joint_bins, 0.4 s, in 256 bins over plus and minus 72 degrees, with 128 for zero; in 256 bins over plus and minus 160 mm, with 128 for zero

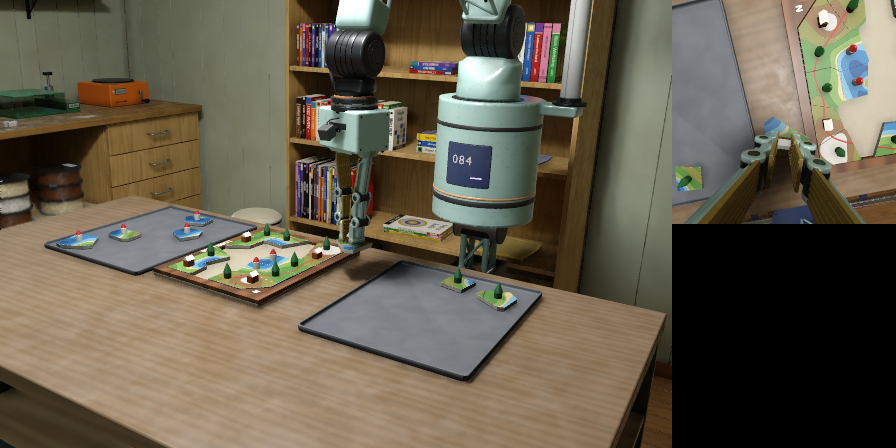R joints 0 49 112 2 19 18, 747 6 894, 1 1 -100, -34 -94 -1, 17. Torso joints 239. Camera 1838 663 1298, -81 -51 -29, -54 84 2

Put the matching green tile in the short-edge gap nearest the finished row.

138 127 131 126 126 179 0 128
